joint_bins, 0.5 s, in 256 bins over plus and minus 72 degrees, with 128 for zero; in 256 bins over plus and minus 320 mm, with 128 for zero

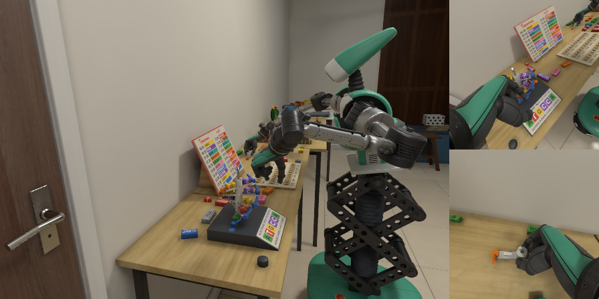R joints 102 64 -120 79 -73 19 -153, 625 -364 23, 10 43 -90, 97 -23 0, 12, tips 15 28 124, 15 65 125, 7 43 74, -10 40 66, -21 39 60. L joints 126 111 -99 86 118 -91 -36, 330 551 211, -14 -31 -94, -92 40 0, 17, tips 15 -25 124, 15 -69 126, 7 -43 74, -10 -40 66, -21 -39 59. Torso joints 212. Base. Camera 203 1373 519, 31 -92 -25, -95 -31 -4

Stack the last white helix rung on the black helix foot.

146 135 126 161 82 141 177 0 128 132 127 128 124 127 128 128 127 128 128 127 128 128 127 128 129 129 129 127 128 129 45 128 128 128 128 128 128 128 128 128 128 128 128 128 128 128 128 128 128 128
